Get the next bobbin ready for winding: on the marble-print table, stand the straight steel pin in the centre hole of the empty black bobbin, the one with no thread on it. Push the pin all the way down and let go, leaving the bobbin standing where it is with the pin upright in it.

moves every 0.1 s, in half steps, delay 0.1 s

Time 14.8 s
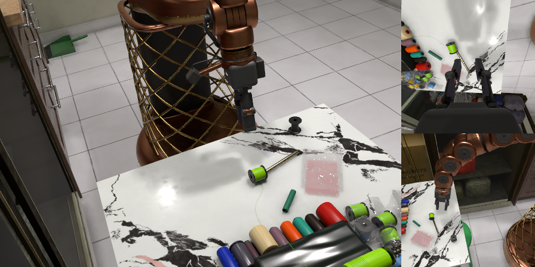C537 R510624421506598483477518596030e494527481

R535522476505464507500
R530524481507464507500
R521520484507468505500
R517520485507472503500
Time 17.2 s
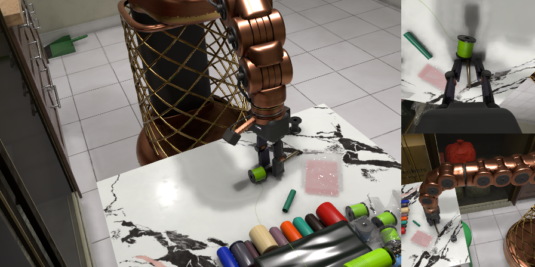C537 R520646412504600495442507581030e504565469

hold
hold
hold
hold
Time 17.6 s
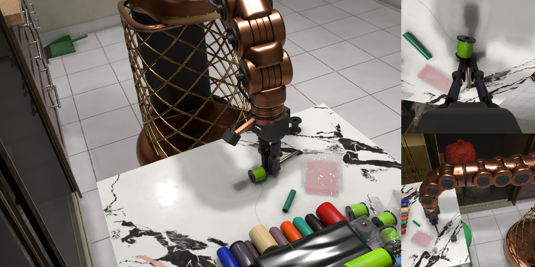C537 R520647412504600495442507581008e504565469

hold
R500498500
R501484504497498504500
R504464509495494507500
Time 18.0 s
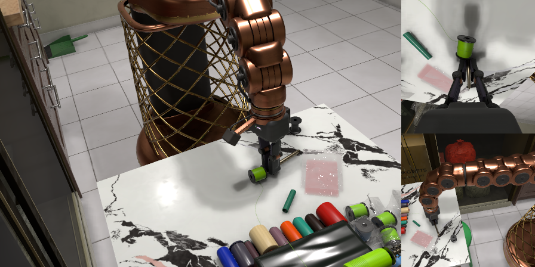C537 R520646412504600494441507581008e504565469

R508446512489490516500
R511438508483486523500
R515436509478484529500
R514440511476484528500
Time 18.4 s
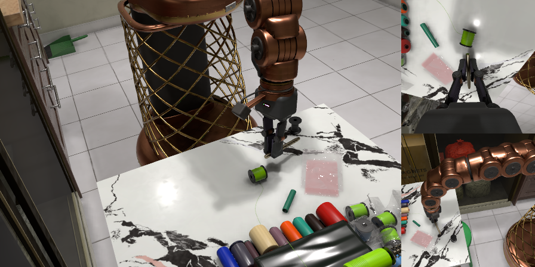C537 R522635414492598483434507575008e510550474

R515442515477484526500
R517446517477484526500
R518452522477484526500
R520454522475484524500
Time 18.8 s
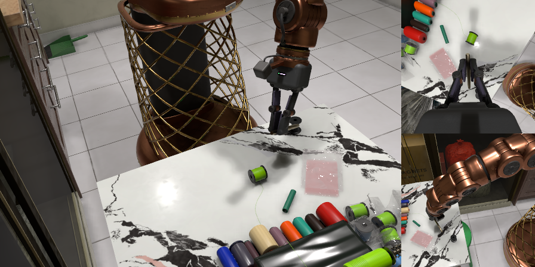C537 R526624417476590464424506565008e520536485

R520458524476484522500
R517462528474484522500
R518468532472484521500
R518474534472484521500
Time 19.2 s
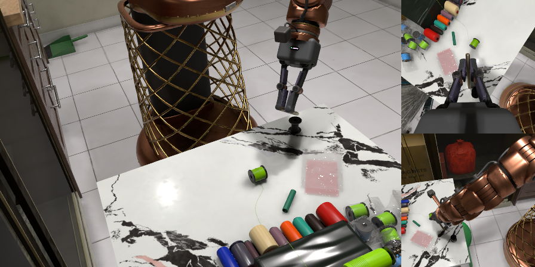C537 R530615423468576443415504553008e530529499

R520476536472486519500
R517482538472486517500
R515486537470484517500
R515494537468484516500e535550586
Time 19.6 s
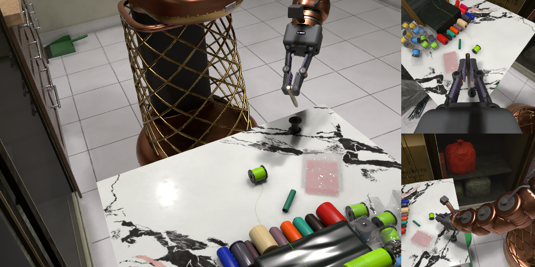C537 R534610431467557425409503542008e540533518

R517500538469484515500e532556579
R515502537469486515500e530558571
R512506535467486512500e530560556
R516510534465484512500e533560543
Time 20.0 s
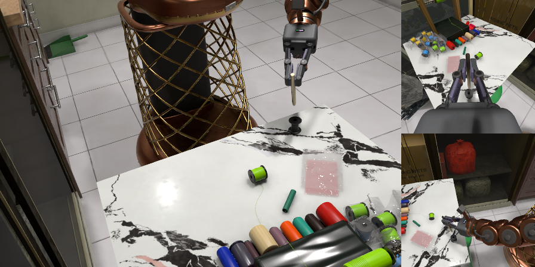C537 R536610439473534410404501529008e546545536

R512518533466486510500e527566529
R511522528468486508500e517572517
R510522524470488507500e511568506
R507524518475490505500e505560495
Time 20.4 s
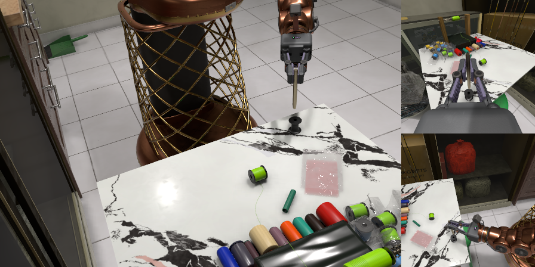C537 R539614445483509402402500517008e551559544

R502526509485494503500e503542486
R500526502e503526482
R498516500
R498506500
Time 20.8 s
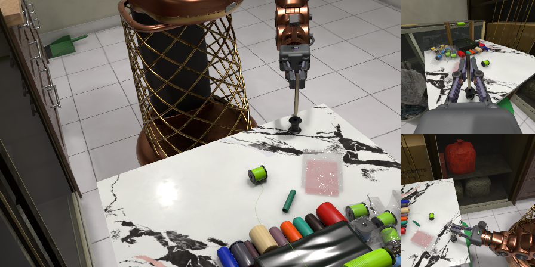C537 R540619447487500401401500513008e552568542

hold
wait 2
R498506500
R498512498e501508486
R498514498e503508482
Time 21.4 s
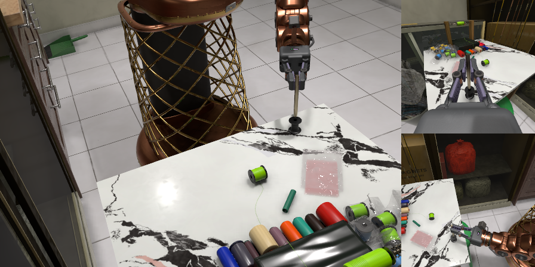C537 R539619447486500401401500514008e552569541

R498512498e505506485
R500510500e506506489
R500510500e506506489
R500510500e504506489
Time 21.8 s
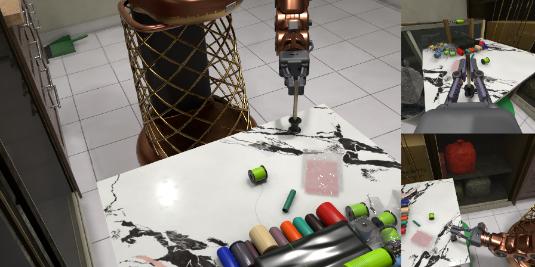C537 R539622447487500401401500513008e553570538

R500512500e504506489
R500510500
R500510500
hold
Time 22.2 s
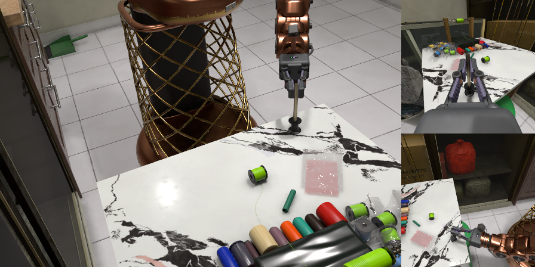C537 R539624447486500401401500514008e554571536

hold
hold
R500508500502500500511
hold
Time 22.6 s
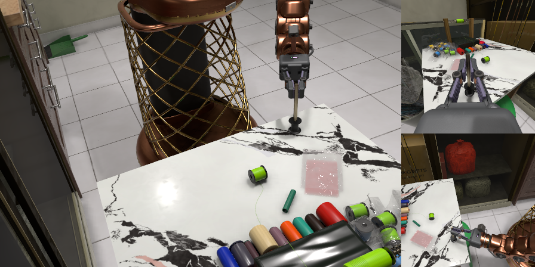C537 R539624447486499401401500514008e554572536

hold
hold
hold
hold
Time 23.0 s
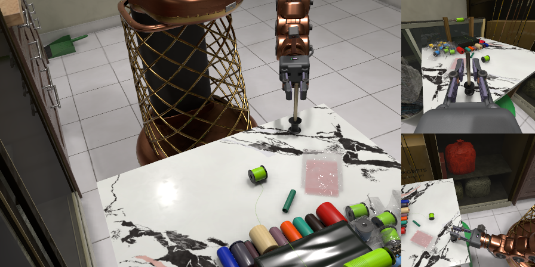C537 R539625447486500401401500514019e554572535

R498494500
R498482498
R499468494
R498460487502500500500
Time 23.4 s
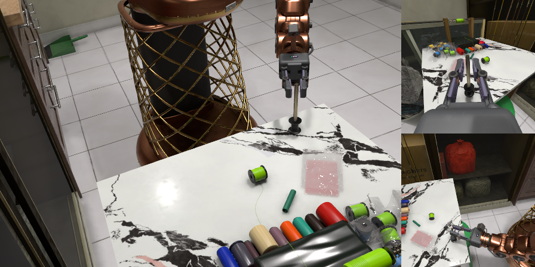C537 R539623446486500401401500514019e554571536

R499462486
R499472486
R500486490
R499494496
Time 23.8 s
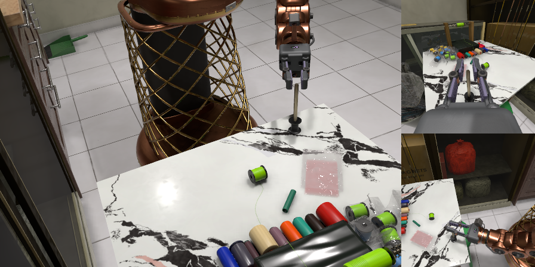C537 R539616443486501401401499514019e553564536

hold
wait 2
R500500500500500498481
hold
R500500500500500500500
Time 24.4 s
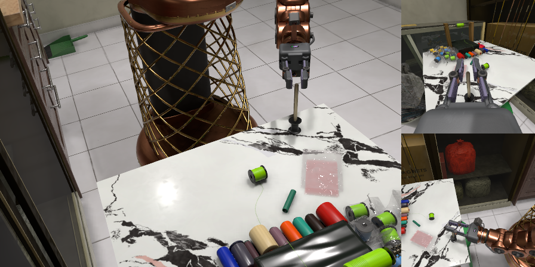C537 R539615443486501401401500514017e553564536

hold
hold
hold
hold
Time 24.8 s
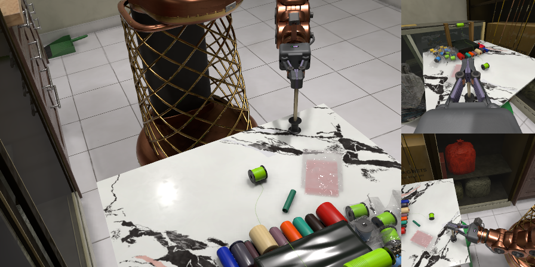C537 R539615443486501401401500514000e553564536

R500504500
R500508500
R500510500
R500514500
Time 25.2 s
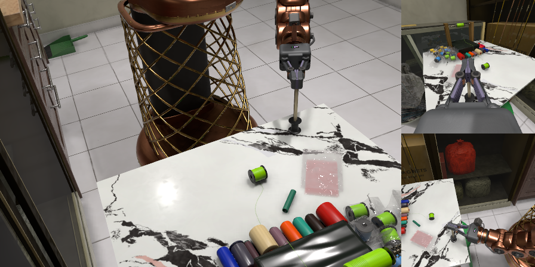C537 R539616443486501401401500514000e553564536

R498518500
R498520500
R498522500
R498522500
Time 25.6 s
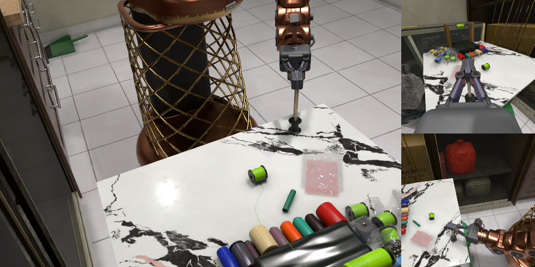C537 R539616443486499401401500514000e553565535

R498522502
hold
hold
R498522500
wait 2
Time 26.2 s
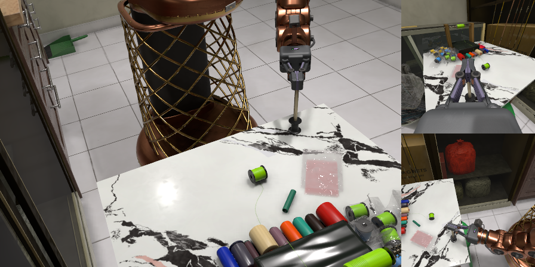C537 R539616443486499401401500514000e553566535

hold
hold
hold
hold
R498524502
hold
hold
R498524500
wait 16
R498524500
hold
R498526502
hold
R500502498500500500500
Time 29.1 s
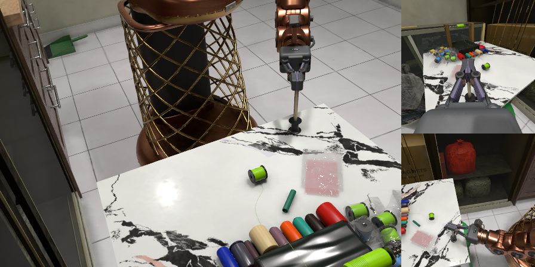C537 R539617443486499401401500514000e552566535

hold
hold
hold
hold
hold
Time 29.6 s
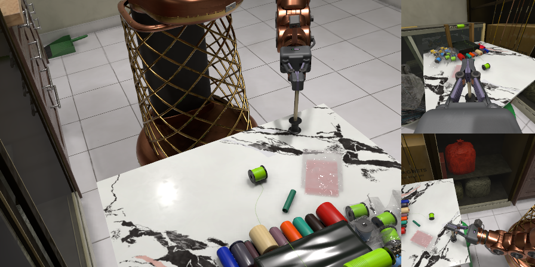C537 R539617443486499401401501514000e553566535

R498508502504500501500
R495512503506500501500
R495504503
R498494502
hold
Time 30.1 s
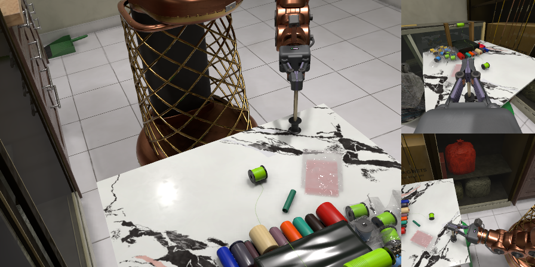C537 R539617443487501401401500513000e553565536

R500496500
hold
hold
R498506500
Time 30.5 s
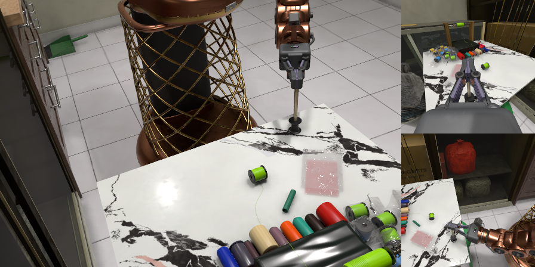C537 R539616443486501401401500514000e553564536

R498510500
R500512500
R500512500
R500516500
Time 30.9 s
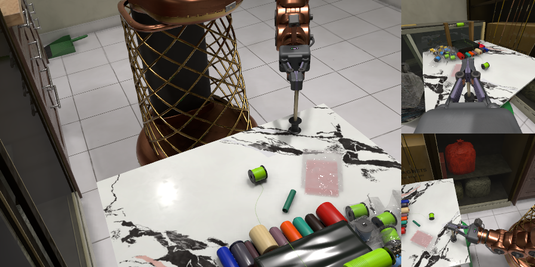C537 R539617443486500401401500514000e553565536

R498520502
R498522502
hold
R500524500
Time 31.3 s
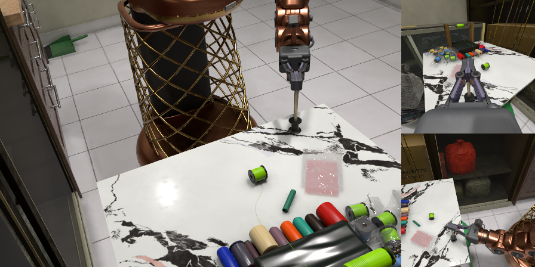C537 R539617443486499401401500514000e552566535

hold
hold
R500502498500500500500
hold
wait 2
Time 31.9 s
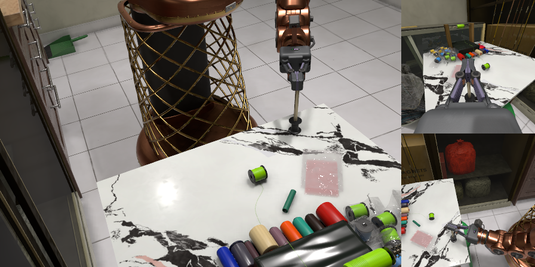C537 R539617443486498401401500514000e552566535

hold
R498504502504500501500
R498504502506500501500
R498508502
